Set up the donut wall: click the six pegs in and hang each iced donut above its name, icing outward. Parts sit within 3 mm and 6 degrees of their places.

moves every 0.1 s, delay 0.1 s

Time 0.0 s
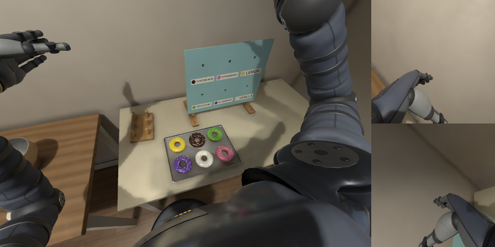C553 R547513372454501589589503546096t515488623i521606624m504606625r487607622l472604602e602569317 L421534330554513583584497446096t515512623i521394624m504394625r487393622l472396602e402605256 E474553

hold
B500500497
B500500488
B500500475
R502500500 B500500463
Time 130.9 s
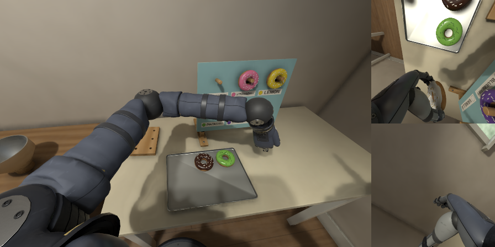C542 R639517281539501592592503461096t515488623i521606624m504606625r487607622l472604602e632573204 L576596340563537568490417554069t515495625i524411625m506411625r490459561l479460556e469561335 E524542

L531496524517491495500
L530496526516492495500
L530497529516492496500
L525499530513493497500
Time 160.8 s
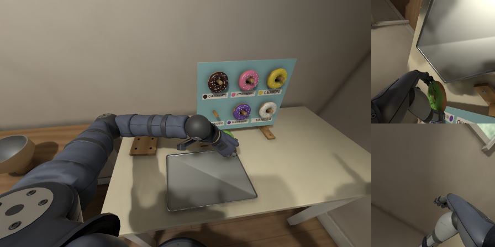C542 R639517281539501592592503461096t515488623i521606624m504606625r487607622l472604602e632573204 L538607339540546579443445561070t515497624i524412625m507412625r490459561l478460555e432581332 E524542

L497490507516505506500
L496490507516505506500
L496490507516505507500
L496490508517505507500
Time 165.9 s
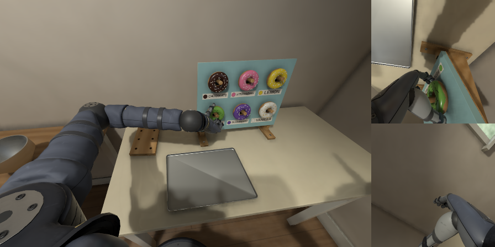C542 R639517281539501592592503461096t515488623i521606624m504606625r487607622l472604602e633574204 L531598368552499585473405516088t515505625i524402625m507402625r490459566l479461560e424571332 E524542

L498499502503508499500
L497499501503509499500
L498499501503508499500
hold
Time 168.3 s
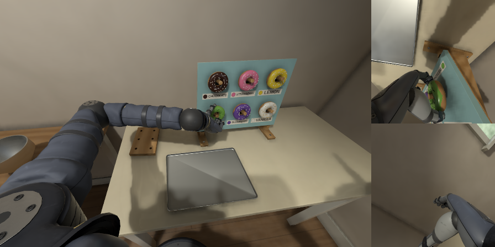C542 R639517281539501592592503461096t515488623i521606624m504606625r487607622l472604602e632573204 L531595366552500586474405516071t515497624i524410625m506411625r490459561l478460555e425570333 E524542

hold
hold
hold
L500505505501501500500
L500509509502503500500t499498500i500501500
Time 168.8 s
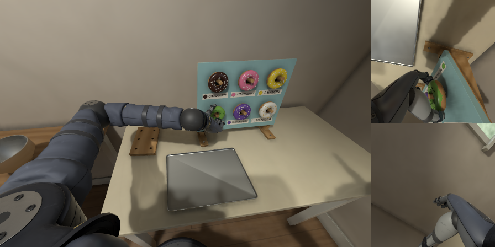C542 R639517281539501592592503461096t515488623i521606624m504606625r487607622l472604602e633573204 L531595365551501586473405517071t515497624i524411625m506411625r490459561l478460555e425570333 E524542

L499507507t499499500r500500501
Lm500501499l501500501
hold
Lt501498500i500499500r500500501
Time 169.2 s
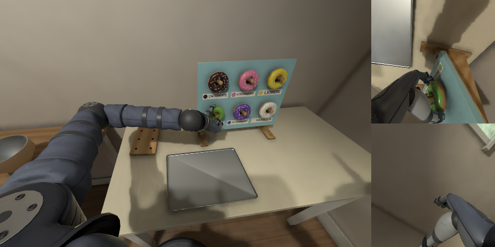C542 R639517281539501592592503461096t515488623i521606624m504606625r487607622l472604602e633574204 L532598368554499584474405516071t514498624i524411625m506412625r490459561l478460556e424571332 E524542

Lm500500501l500501501
Lt501500501i500497501m500497501r500500502
Lt501504501i500494501m500493501r500500502l500500502
Lt501506500i500492500m500490500r500501503l500500502
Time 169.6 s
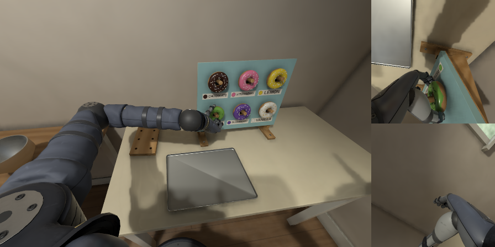C542 R639517281539501592592503461096t515488623i521606624m504606625r487607622l472604602e633574204 L531598368554499584474405516072t514498624i524410625m506411625r490459563l478461557e424571332 E524542

Lt500506500r500500502
hold
Lr500500501l501500501
Li500499500
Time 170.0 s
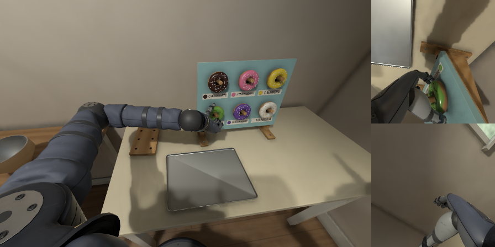C542 R639517281539501592592503461096t515488623i521606624m504606625r487607622l472604602e632573204 L531598368554500584474405516088t515505624i524402626m506402625r490459565l478461559e424571332 E524542

hold
hold
L501498492t500502500i500498500m500497500
L502496483
L504494474i500498500
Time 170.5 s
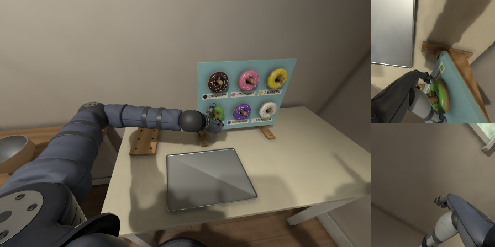C542 R639517281539501592592503461096t515488623i521606624m504606625r487607622l472604602e633573204 L532597367554500584474405516090t515506625i524401626m506401625r490460566l479461559e424571332 E524542

L504493467
L503491462
L500489461
L495486461
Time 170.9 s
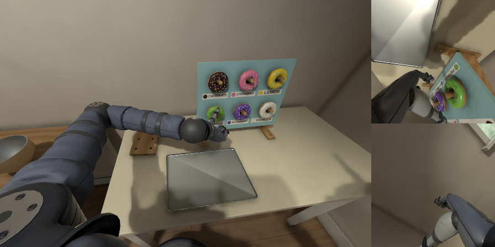C542 R639517281539501592592503461096t515488623i521606624m504606625r487607622l472604602e632573204 L533594351554500584474405516093t514507624i524399626m506399625r490460566l479461559e428571333 E524542

L490485464
L489487472
L491490481
L495494490
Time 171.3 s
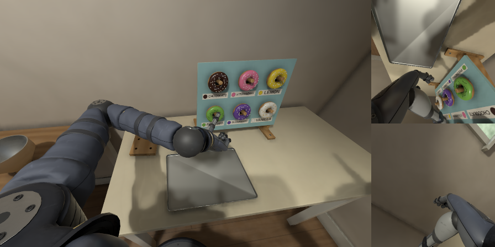C542 R639517281539501592592503461096t515488623i521606624m504606625r487607622l472604602e633574204 L529588337554499584474405516093t514507624i524399626m506399625r490460566l479461559e431570334 E524542

L498498497
hold
hold
hold
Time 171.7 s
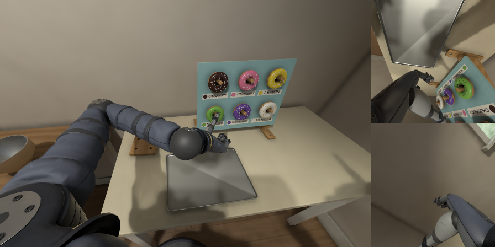C542 R639517281539501592592503461096t515488623i521606624m504606625r487607622l472604602e632574204 L528587335554499584474405516093t514507624i524399626m506399625r490460566l479461560e431569334 E524542

hold
hold
hold
hold
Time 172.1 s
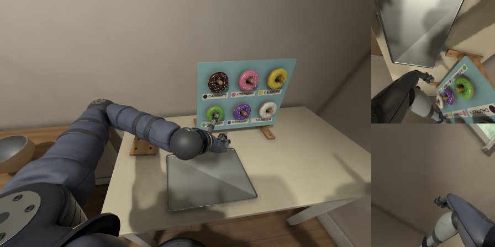C542 R639517281539501592592503461096t515488623i521606624m504606625r487607622l472604602e633573204 L528587336554499584474405516093t514507624i524399626m506399625r490460566l479461560e431569334 E524542

hold
hold
hold
hold
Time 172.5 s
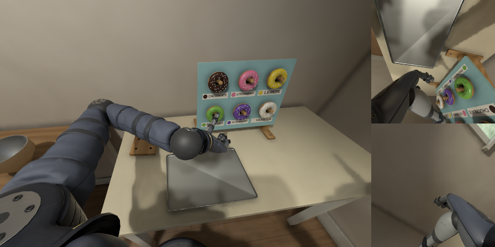C542 R639517281539501592592503461096t515488623i521606624m504606625r487607622l472604602e633573204 L528587336554500584474405516093t514507624i524399626m506399625r490460566l479461560e431569334 E524542

done
